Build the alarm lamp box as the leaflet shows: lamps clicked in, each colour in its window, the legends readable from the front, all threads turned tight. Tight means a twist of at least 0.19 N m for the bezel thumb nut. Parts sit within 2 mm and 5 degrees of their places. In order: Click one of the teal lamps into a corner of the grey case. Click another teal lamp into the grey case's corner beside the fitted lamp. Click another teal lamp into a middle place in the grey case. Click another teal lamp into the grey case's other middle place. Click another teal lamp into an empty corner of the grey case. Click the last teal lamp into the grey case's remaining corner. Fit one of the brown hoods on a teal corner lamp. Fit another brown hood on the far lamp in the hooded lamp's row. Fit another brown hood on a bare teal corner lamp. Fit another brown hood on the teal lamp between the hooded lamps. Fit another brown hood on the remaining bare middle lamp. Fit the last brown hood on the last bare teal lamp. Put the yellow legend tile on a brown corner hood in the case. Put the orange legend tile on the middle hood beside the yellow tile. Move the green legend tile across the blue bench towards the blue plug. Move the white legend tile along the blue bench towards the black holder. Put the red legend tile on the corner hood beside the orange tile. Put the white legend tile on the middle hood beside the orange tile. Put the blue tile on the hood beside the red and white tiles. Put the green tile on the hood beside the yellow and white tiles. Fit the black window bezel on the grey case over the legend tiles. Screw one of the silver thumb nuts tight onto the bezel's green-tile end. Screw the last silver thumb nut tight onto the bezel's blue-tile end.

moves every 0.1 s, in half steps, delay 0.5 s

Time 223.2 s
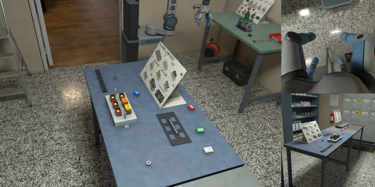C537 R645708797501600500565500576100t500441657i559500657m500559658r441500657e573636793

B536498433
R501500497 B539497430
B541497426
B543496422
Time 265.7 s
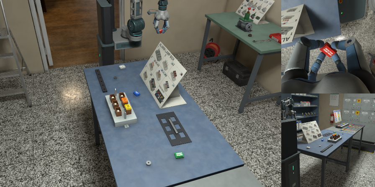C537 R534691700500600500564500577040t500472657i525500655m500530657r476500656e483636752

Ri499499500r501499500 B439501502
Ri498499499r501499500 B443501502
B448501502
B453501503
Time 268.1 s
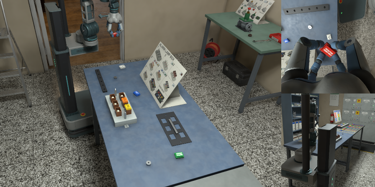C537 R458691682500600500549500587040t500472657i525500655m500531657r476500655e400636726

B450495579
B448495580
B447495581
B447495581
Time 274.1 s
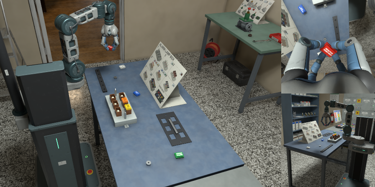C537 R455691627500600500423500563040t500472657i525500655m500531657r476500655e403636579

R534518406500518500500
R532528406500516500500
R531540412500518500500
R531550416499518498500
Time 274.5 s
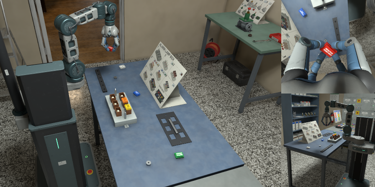C537 R458691620500600500427500568040t500472657i525500655m500531657r476500655e402636575

R528562424499518498500
R525570432497518499500
R521578439498518501500
R519584444500516500500t500504499i498499500m501492497
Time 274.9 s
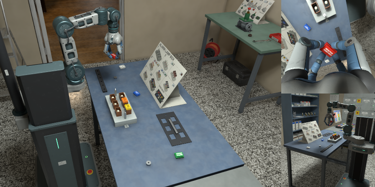C537 R465696601499600500436499577040t500472657i525500655m500531657r476500655e401636568

R518588449499516498500
R517586456499518498500
R513574467499518498500
R508558476499518498500
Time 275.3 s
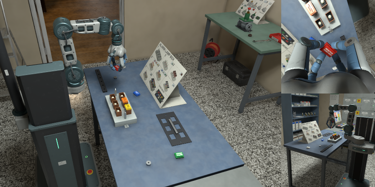C537 R471710585499600500447500585040t500472657i525500655m500531657r476500655e403636565

R506540484499518498500
R503524492499516498500
R501512497
hold
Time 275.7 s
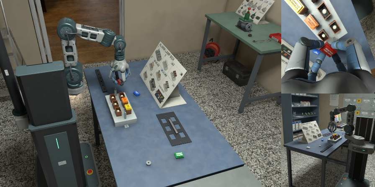C537 R475728575499600500458499591040t500471657i525500656m500530657r476500655e410636564

R500500500
hold
Ri498499499m501492498r501499500
R500486500
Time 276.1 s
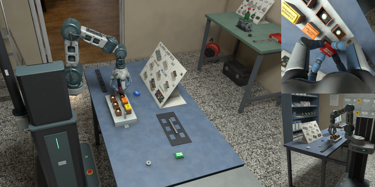C537 R476736572499600500469500595040t500471657i525500656m500530657r476500655e413636564

R502462499e484498490
R503454501500516500500
R503462501500544500500
R503478501500566500500
R503490501500580500500
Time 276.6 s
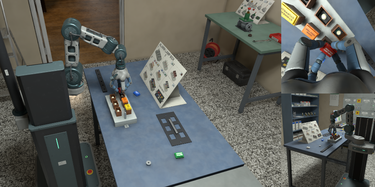C537 R476736572500600500469500595040t500471657i525500656m500530657r476500655e413636564

R502496499501586502500
R502500499501586502500
R500502500500586500500
R500502500500588500500
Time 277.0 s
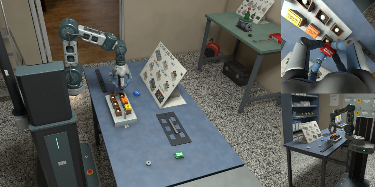C537 R476728572500600500490500599040t500471657i525500655m500530658r476500656e410636565

R500502500500588500500
R503504501500586500500
R501504502500586500500
R500502500500588500500
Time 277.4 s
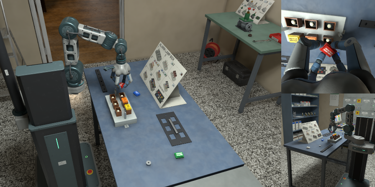C537 R477727572500600500549500587040t500471657i525500655m500530658r476500656e410636569

R500502500500588500500
R500502500500586500500
R500502500500586500500e500500509
R500502500500588500500
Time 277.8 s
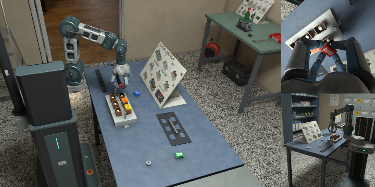C537 R477728572500600501592500540040t500471657i525500655m500530658r476500656e410636573

R499502498500588500500
R498502501500588500500t500505498i498499499m501493497r501499499
R500504500500586500500
R502506499500582500500
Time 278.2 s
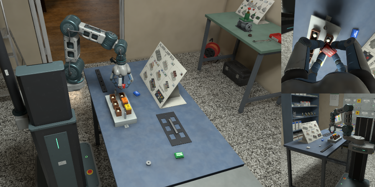C537 R477728572500600501597500477040t500471657i525500655m500530658r476500656e410636576

R503518501500564500500
R501538502500532500500
R500544500
R500534500
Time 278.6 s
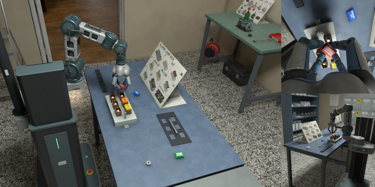C537 R477729572500600500564500423040t500472657i525500655m500530657r476500655e411636579

R500518500
hold
R500502500
R500500500i498499499r501499500
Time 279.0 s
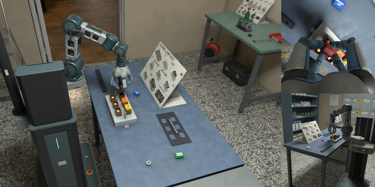C537 R477735572500600500532500405040t500472657i525500655m500531657r476500655e414637580

hold
R500500500
R498510501500502500500
R497520504
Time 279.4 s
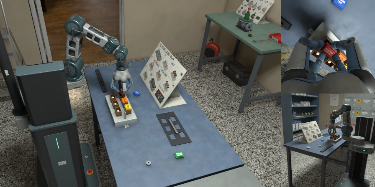C537 R477738572500600500532500405040t500472657i525500655m500531657r476500655e415637580

R497520504
R498514501t500504499i498499499r502499499
R500510500
R500508500
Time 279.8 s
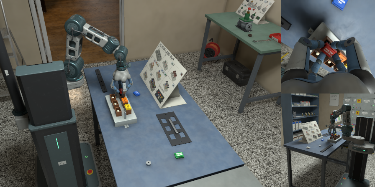C537 R477738572500600500532500405040t500472657i525500655m500531657r476500655e415637580

R500508500t500505498i498499499r501499499
R500508500i498499499r501499499
Ri498499499r501499499
Rt500504499i498499499r501499500
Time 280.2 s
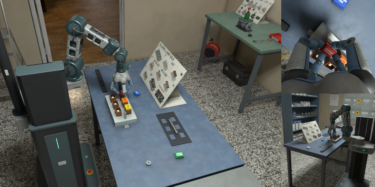C537 R477742572500600500531500405040t500472657i525500655m500530657r476500655e417637580

Ri498499499r501499500
Ri498499499r501499500
Rt500505498i498499499r502499499
Rt500502499i499499500m500496499r501499500
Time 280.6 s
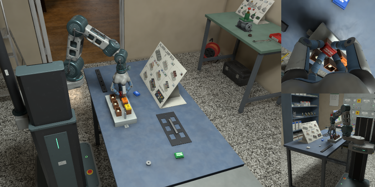C537 R477744572500600500531500405040t500472657i525500655m500531657r476500655e418638580

R500498500t500499500i500500501m500500501r499500500
Rt500498500i502500500m500502500r498500500
R500498500t500496500i504500500m500504500r495500500
R500488500t500489500i511500500m500511499r488500501
R498470501t500478500i524500502m500522500r476500502
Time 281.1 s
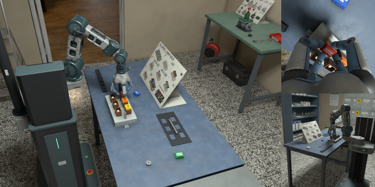C537 R477744572500600500531500405040t500472657i525500655m500531657r476500655e418638580

R498456523498492501500t500474500i529500502m500525500r471500502
R498450559498476501500i524500501m500518500r477500501
R497454590501464502500r486500500
R495458600501462502500e480498523
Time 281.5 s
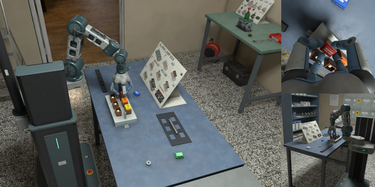C537 R477743572500600500531500405050t500466657i529500656m500535658r471500655e417637580

R495464600500462500500
R496470602500460500500
R496478606500460500500
R496484606501462502500
